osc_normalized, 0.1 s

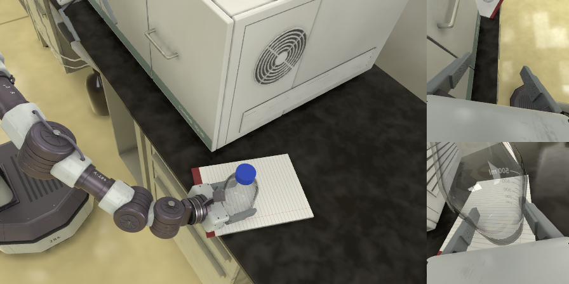R 493 -814 704, 93 -11 -35, -11 -99 0, 82. L 383 -231 892, 6 -75 -66, -96 14 -25, 104. Camera 112 -1113 1562, 39 46 -80, 82 -57 8

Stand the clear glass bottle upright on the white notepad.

[-0.003, 0.000, -0.010, 0.000, 0.000, 0.000, -0.40, -0.001, -0.005, 0.000, 0.000, 0.000, 0.000, -0.99]
